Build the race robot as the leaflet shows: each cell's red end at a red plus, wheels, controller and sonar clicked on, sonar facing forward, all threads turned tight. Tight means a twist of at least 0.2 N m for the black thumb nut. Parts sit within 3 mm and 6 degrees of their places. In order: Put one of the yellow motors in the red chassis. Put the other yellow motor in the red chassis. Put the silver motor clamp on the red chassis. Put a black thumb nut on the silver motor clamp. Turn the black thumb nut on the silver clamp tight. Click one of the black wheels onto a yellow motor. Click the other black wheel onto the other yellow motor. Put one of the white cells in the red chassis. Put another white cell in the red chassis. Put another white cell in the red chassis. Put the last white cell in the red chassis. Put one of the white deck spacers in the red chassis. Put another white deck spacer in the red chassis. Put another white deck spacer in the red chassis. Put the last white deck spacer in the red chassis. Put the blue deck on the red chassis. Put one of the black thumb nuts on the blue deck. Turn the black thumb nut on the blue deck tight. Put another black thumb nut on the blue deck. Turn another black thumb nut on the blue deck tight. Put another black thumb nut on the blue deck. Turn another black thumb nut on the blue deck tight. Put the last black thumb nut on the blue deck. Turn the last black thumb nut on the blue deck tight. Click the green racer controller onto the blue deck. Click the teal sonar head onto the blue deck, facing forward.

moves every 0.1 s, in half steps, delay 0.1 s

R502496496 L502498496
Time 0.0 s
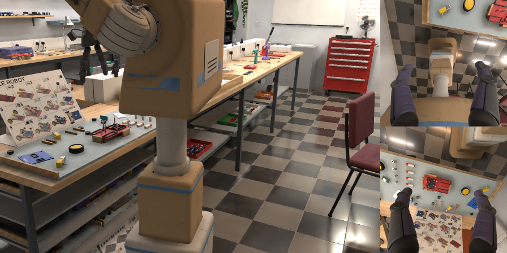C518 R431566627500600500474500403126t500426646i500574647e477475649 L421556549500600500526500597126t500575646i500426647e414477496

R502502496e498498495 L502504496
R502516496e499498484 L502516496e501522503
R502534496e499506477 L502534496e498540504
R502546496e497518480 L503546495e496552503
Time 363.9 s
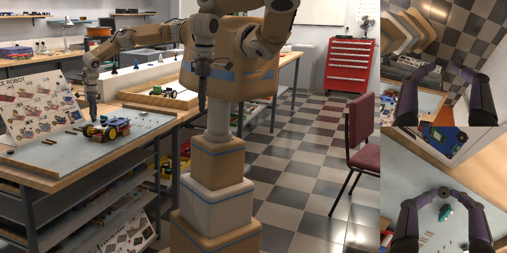C518 R376641699500600500494500600023t500481646i500520647e422538705 L510572517500600500490500400031t500524646i500477647e561490500

Rt500509496i500484494
R504494500t500513495i500480492
R504474500
R505450498t500513495
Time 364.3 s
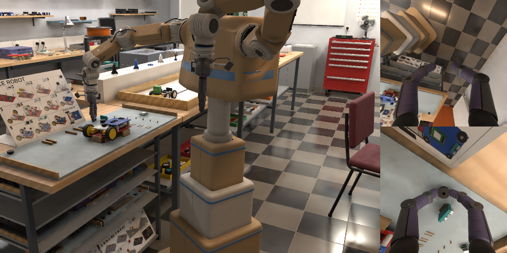C518 R376641699500600500494500600020t500481646i500518646e422538705 L510572517500600500490500400031t500524646i500477647e561490500

R509432491500496500500t500509497i500487496
R519424481500490500500t500510497i500485495
R533416463500482500500t500511496i500483494
R545420449501474498500t500513495i500481492
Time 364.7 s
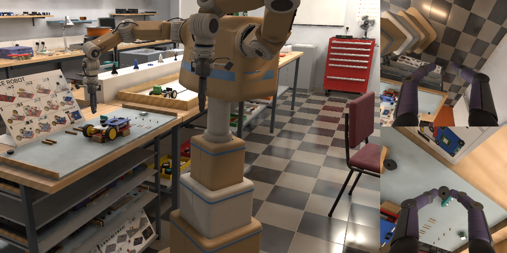C518 R378627697499600500489500599020t500482646i500518646e424530711 L510572517500600500490500400031t500524646i500477647e561490500

R556438435501458498500
R565460423501444498500
R571480415501438498500
R573490412499436497500
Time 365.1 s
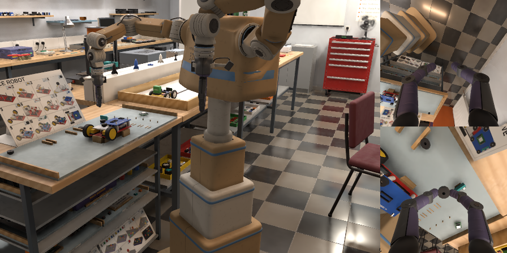C518 R389616683498600500459499591020t500482646i500518646e426524715 L510572517500600500490500400031t500524646i500477647e560490500

R573496412499436497500
R574498410499436497500
R572500413499438497500
R575500412499436497500
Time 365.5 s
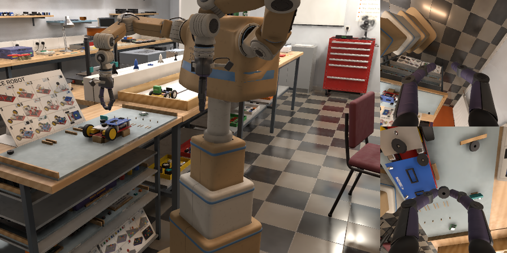C518 R403616665499600500423499564020t500482646i500518646e424522710 L510572517500600500490500400031t500524646i500477647e560490500

R571506415498442499500e477492427
R565512421498450499500
R552514439498462499500
R538512457499474497500
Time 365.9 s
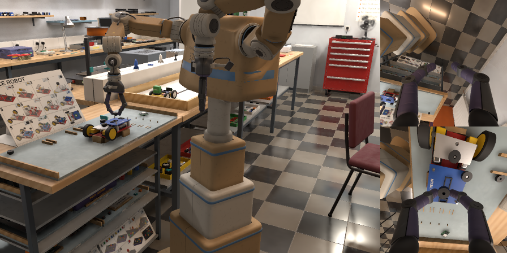C518 R417618648499600500405499530020t500482646i500518646e419521696 L510572517500600500490500400031t500524646i500477647e560490500

R520506479498488499500
R508502493500496500500
hold
hold
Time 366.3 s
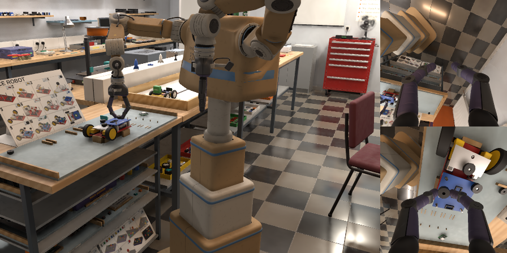C518 R420620644500600500402500522020t500482646i500518646e418522690 L510572517500600500490500400031t500524646i500477647e560490500

hold
hold
R501498503
R500498504
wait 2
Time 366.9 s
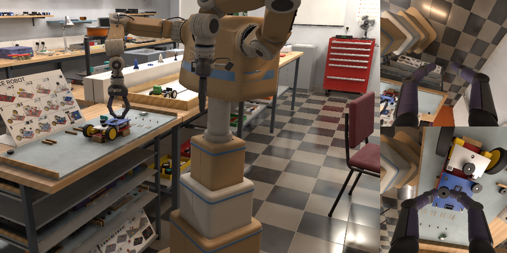C518 R420620644500600500402500522020t500482646i500518646e418522690 L510572517500600500490500400031t500524646i500477647e561490500

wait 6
R499502488
R495506475
R494510472
R496510478
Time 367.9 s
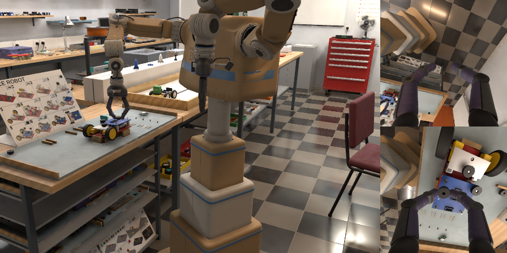C518 R419621642500600500402500522020t500482646i500518646e417523687 L510572517500600500490500400031t500524646i500477647e561490500

R499508488
R500508496
R500510500
R500512500
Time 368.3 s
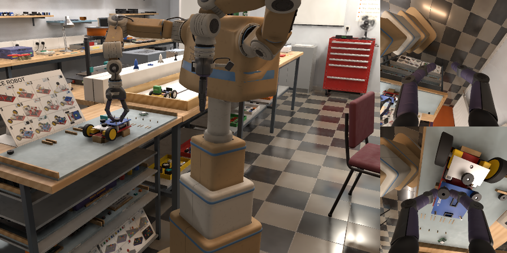C518 R419622639500600500402500522019t500482646i500517645e417524684 L510572517500600500490500400031t500524646i500477647e560490500

Ri500484494
hold
hold
R503494508
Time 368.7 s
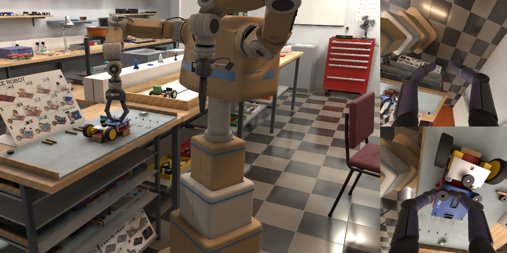C518 R418623639500600500402500522018t500482645i500516645e417524684 L510572517500600500490500400031t500524646i500477647e560490500

R504482513
R509478527
R512480533
R511488526
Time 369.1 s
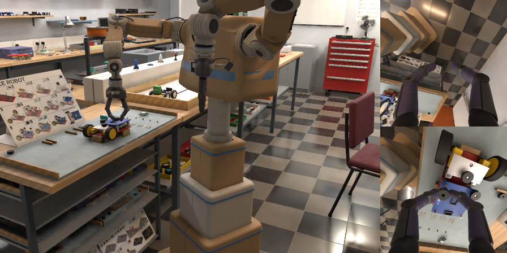C518 R419621641500600500402500522018t500482645i500517645e417523687 L510572517500600500490500400031t500524646i500477647e560490500

R507494513
hold
hold
hold
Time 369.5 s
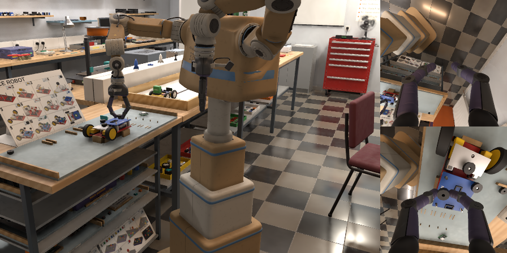C518 R420620644500600500402500522018t500482645i500517645e418522690 L510572517500600500490500400031t500524646i500477647e560490500

hold
hold
hold
hold
R495504488
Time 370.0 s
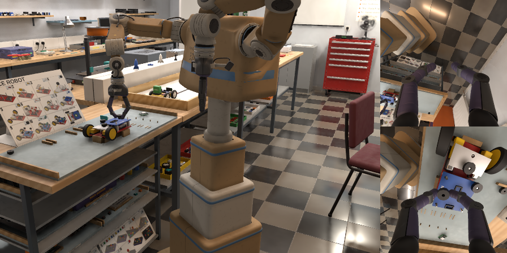C518 R420620644500600500402500522018t500482645i500517645e418522690 L510572517500600500490500400031t500524646i500477647e561490500

R491510475
R491512470
R494512477
R497510487497498501500
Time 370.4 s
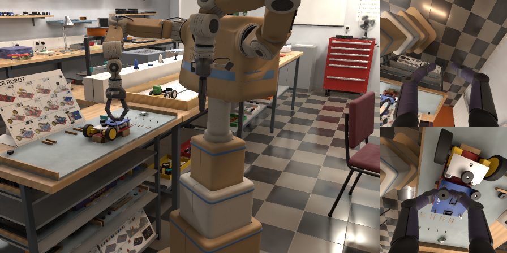C518 R418622640500600500402500522018t500482645i500517645e417524686 L510572517500600500490500400031t500524646i500477647e560490500

R500508496
R500510500
R500512500
Rt500513495i500485496
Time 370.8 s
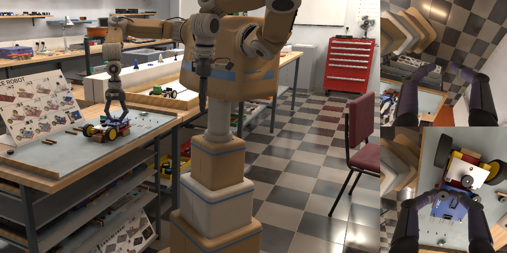C518 R418624639500600499402500521013t500484645i500514644e417525684 L510572517500600500490500400031t500524646i500477647e560490500

Rt500504499i500492498
R504500500500500500500 L504498502
Rt500505499i500491497
Rt500506498i500490496
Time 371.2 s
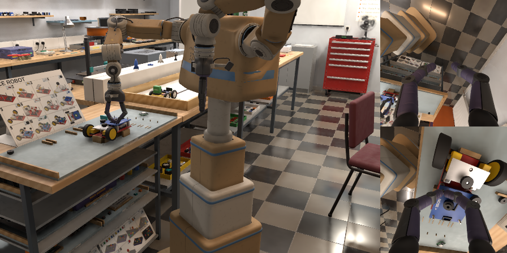C518 R417625638500600500402500521000t500491643i500508643e417526684 L510572517500600500490500400031t500524646i500477647e560490500

hold
R504504502t500506498i500489496
R504506502
R504506502
R504508502500508500500t500507497
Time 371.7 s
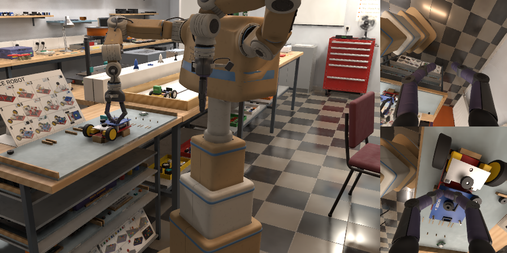C518 R418625638500600499402500521000t500491643i500507642e417526684 L510572517500600500490500400031t500524646i500477647e560490500

R504508502500544500500
R504506502501586498500
R503504504501608498500e501512503
R503504504500616500500
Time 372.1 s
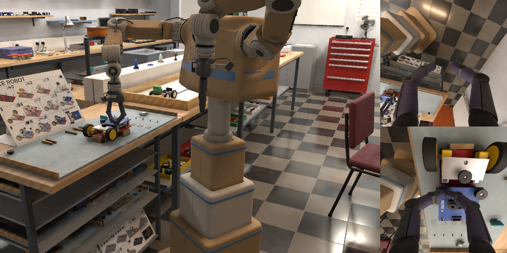C518 R418626638500600500417500556000t500492642i500509643e417527684 L510572517500600500490500400031t500524646i500477647e560490500

R503504504500616500500
R503504504500616500500t500505499i500487495
R503504504500614500500
R503504504500614500500e500512500
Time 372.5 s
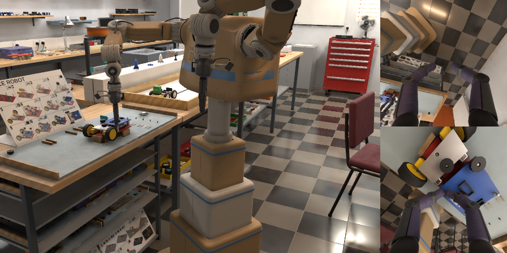C518 R418626638500600500483500598000t500492643i500509644e417530685 L510572517500600500490500400031t500524646i500477647e560490500

R503504504500616500500
R501504503500614500500
R501504503500614500500
R501504503500616500500
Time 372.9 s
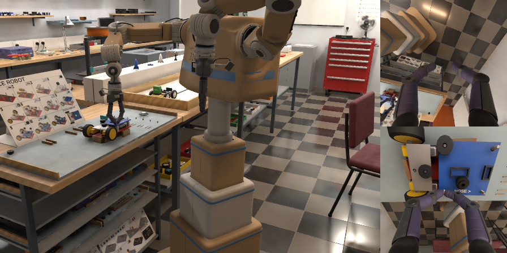C518 R418625638500600499559501581000t500492643i500508644e417532686 L510572517500600500490500400031t500524646i500477647e560490500

R500504504500614500500t500506498i500486494
R500504504501616498500e500506496
R501504507501616498500t500507497e499496493
R500498509502618501500
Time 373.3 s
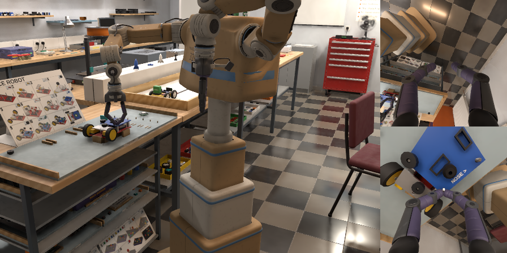C518 R418626637500600499599500515000t500492643i500506644e417534687 L510572517500600500490500400031t500524646i500477647e560490500

R502498510502616501500
R502498510500614500500e500500500
R502498510501614498500t500507497i500489495e499492497
R504498509501614498500e499494497
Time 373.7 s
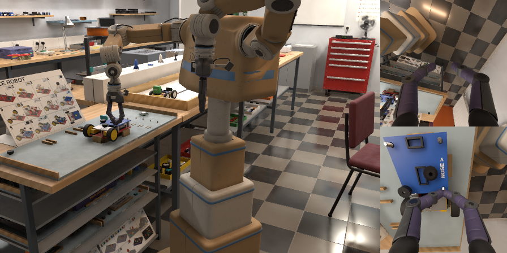C518 R417626637499600499579500439000t500494643i500504643e417534686 L510572517500600500490500400031t500524646i500477647e561490500

R504498509501616498500
R505498507500614500500t500507498e500500500
R506496505500614500500t500507497e500496500
R507496504501616498500i500488495e500500500
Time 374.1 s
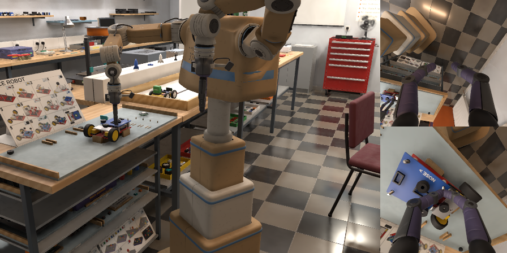C518 R417626638499600500511500401000t500494643i500504643e417534687 L510572517500600500490500400031t500524646i500477647e561490500

R505496503499616497500t500508497e500504500
R506498501498616499500e499496497
R507496499500614500500t500500502i500506503
R506496497500606500500t500501502
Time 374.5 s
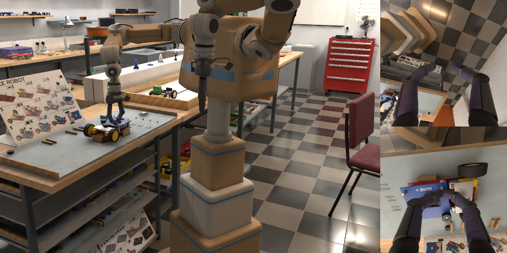C518 R417626639499600500436499423000t500493645i500504644e417533687 L510572517500600500490500400031t500524646i500477647e561490500

R506498497498570499500t500501501i500503502
R505498496498530499500t500504498i500492497
Rt500509495i500484493
Rt500512493i500480490
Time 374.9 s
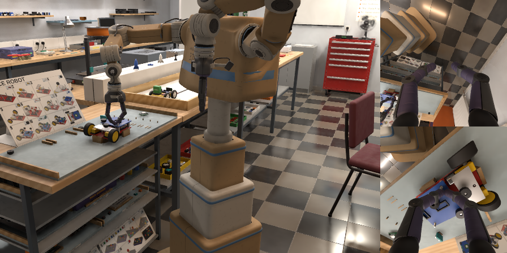C518 R417626640500600500411500455000t500494646i500507646e417534688 L510572517500600500490500400031t500524646i500477647e561490500

Rt500511494i500482491
Rt500504497i500491495
Rt500492500i500507500
Rt500483501i500518501
Rt500482502i500519502
Rt500484501
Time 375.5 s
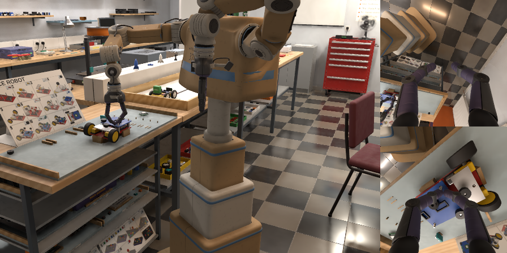C518 R417626639500600500411500455006t500487645i500510645e417535687 L510572517500600500490500400031t500524646i500477647e561490500

Rt500489500
hold
Rt500501500
R502490501t500505500
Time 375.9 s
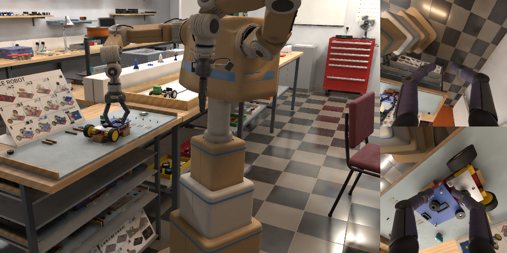C518 R418626638500600500411500455037t500470646i500524647e417535687 L510572517500600500490500400031t500524646i500477647e561490500

R502484501500492500500
R502484501500456500500
R502492501500416500500e498486490
R502496501499392502500e497484487
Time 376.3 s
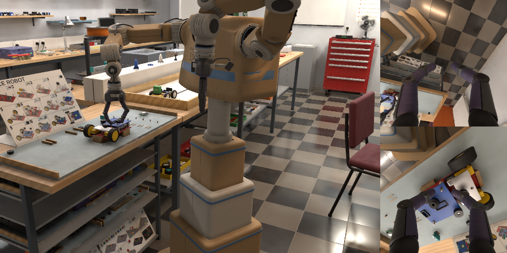C518 R418624639500600500417500445032t500475646i500524647e417533687 L510572517500600500490500400031t500524646i500477647e561490500

R502498501499386502500
R502498501500386500500
R502496501500386500500
R502498501500386500500
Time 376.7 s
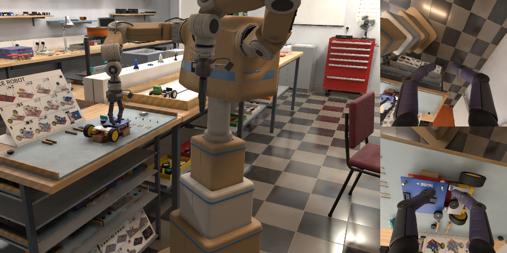C518 R418624638500600499479499402032t500475646i500524647e417531686 L510572517500600500490500400031t500524646i500477647e560490500

R502498501500388500500e500486491
R502498501499388502500
R502498501499386502500
R504496502500388500500
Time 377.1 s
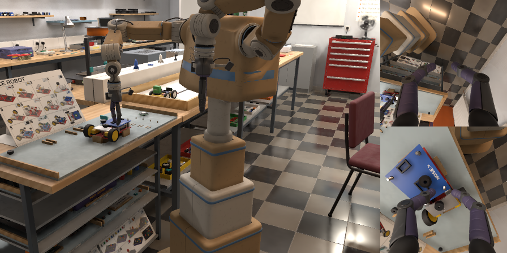C518 R418624638500600499556499417032t500475646i500524647e417528686 L510572517500600500490500400031t500524646i500477647e561490500

R502496501500388500500e499482488
R502498501499386502500
R502498501499388502500
R504498502502388501500
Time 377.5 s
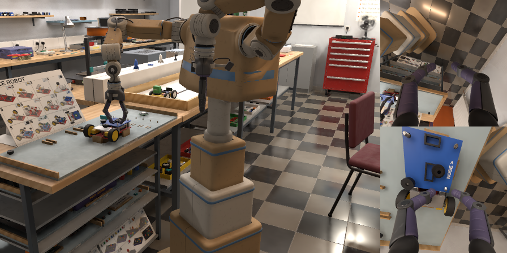C518 R418624638500600499598500482032t500475646i500524647e417526684 L510572517500600500490500400031t500524646i500477647e561490500

R502496501502388501500
R502496501499386502500
R501498503499386502500
R501498503500384500500
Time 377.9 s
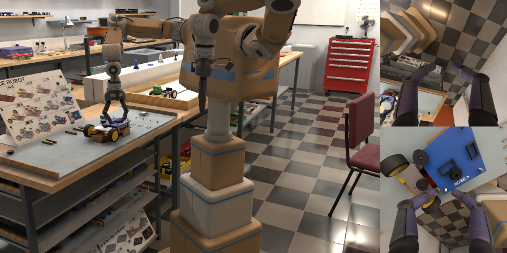C518 R418624638500600500582500557032t500475646i500524647e417524683 L510572517500600500490500400031t500524646i500477647e561490500

R502498501500386500500
R502498501500386500500e499508502
R502496501500386500500
R503496504500388500500
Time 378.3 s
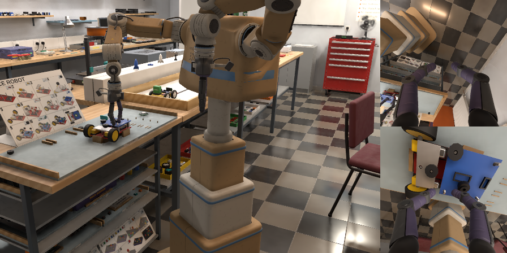C518 R418624638500600500514500599032t500475646i500524647e417523683 L510572517500600500490500400031t500524646i500477647e561490500

R502496501499388502500e500502500
R502498501499388502500
R502498501500386500500
R502498501500384500500
